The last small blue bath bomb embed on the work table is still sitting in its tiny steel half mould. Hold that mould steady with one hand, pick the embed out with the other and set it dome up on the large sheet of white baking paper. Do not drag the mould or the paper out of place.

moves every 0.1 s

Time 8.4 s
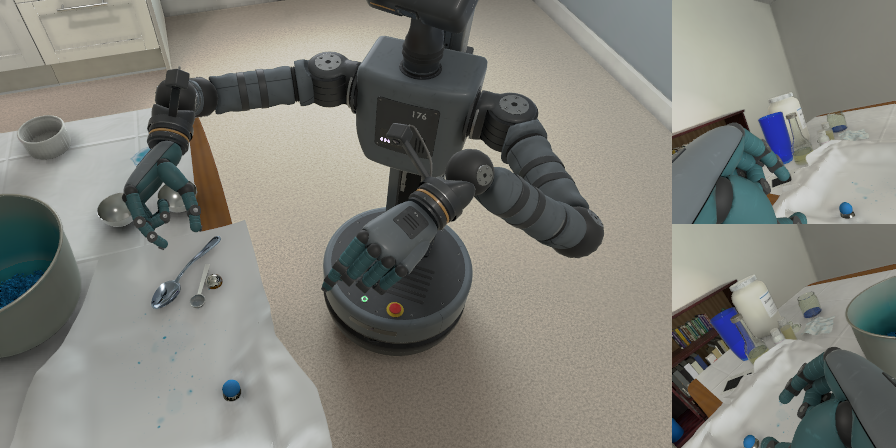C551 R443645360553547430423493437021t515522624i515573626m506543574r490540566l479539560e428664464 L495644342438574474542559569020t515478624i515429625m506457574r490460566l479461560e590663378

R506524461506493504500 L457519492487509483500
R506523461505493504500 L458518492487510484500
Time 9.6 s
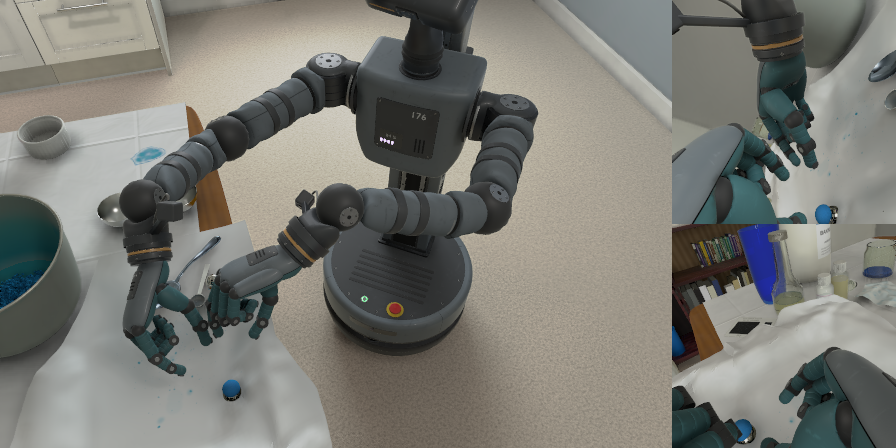C551 R447670330560570462447500415022t515521624i515573626m506543574r490540566l479539560e448660430 L463664335480583447594531514020t515478624i515429625m506457574r490460566l479461560e555653383

hold
hold
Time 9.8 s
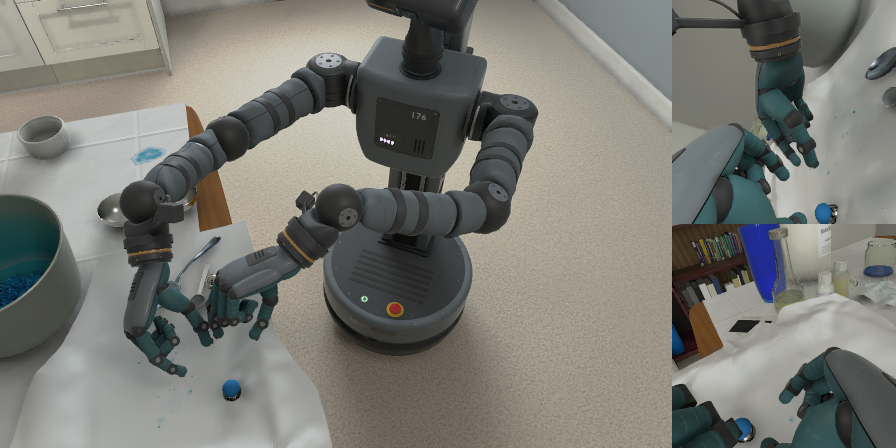C551 R447671330560571462447500415022t515521624i515573626m506543574r490540566l479539560e448660430 L463664335481583447594531513020t515478624i515429625m506457574r490460566l479461560e554653383

hold
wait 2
R502498503 L503499502
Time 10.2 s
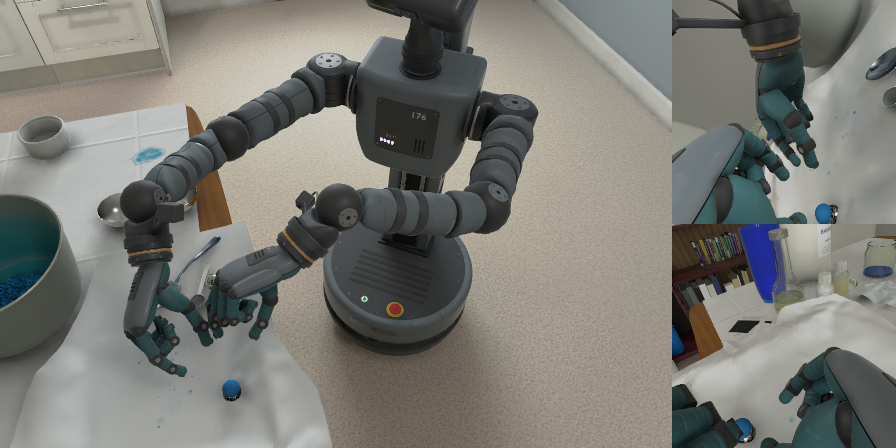C551 R447671330560571462446500416022t515521624i515573626m506543574r490540566l479539560e448660430 L463664335480583447594531513020t515478624i515429625m506457574r490460566l479461560e555653383

R503498504
hold
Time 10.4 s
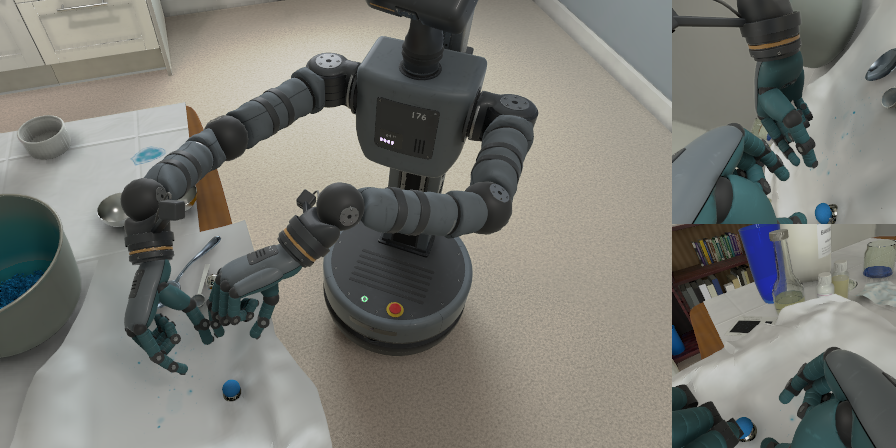C551 R447670330560571462446500416022t515521624i515573626m506543574r490540566l479539560e447660431 L463664336480583447594531513020t515478624i515429625m506457574r490460566l479461560e555653383

L502500501
hold
R502500501
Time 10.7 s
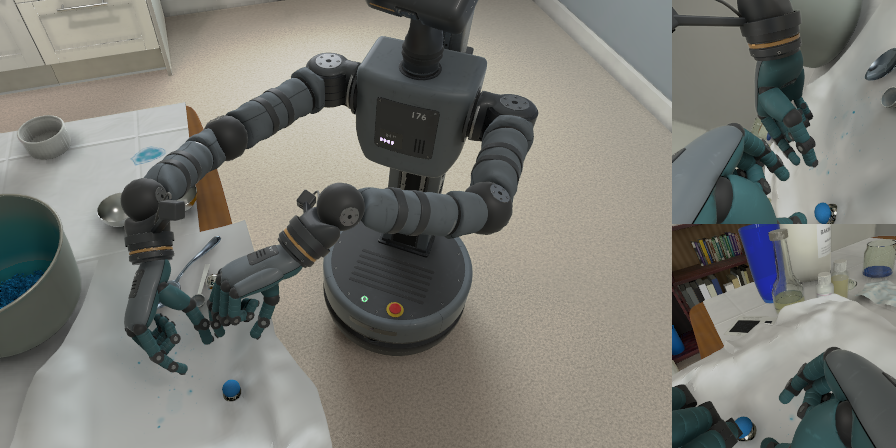C551 R447670330560571462446500416022t515521624i515573626m506543574r490540566l479539560e447660431 L464664336480583447594531513020t515478624i515429625m506457574r490460566l479461560e555653383

R503500500 L502500500
R505500499 L501500499
